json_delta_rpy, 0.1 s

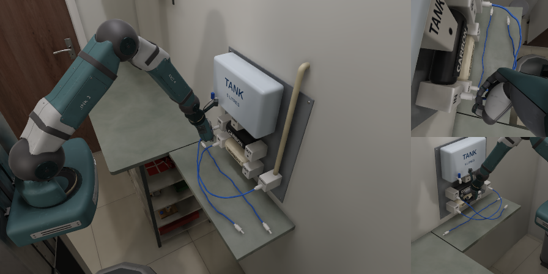R 609 269 1049, 50 67 -55, -5 -61 -79, 0, tips 16 38 106, 19 54 108, 7 43 71. Camera 287 -561 1775, 25 71 -65, 94 -34 0

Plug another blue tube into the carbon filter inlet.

{"arm": {"position": {"x": -2.6, "y": 1.0, "z": -0.2}, "rotation": {"roll": -0.1, "pitch": -1.8, "yaw": 1.0}, "grip": 0.03, "thumb": {"thumb_x": 0.0, "thumb_y": -2.4, "thumb_z": 0.1}, "index": {"index_x": -0.2, "index_y": 4.5, "index_z": -0.8}}}
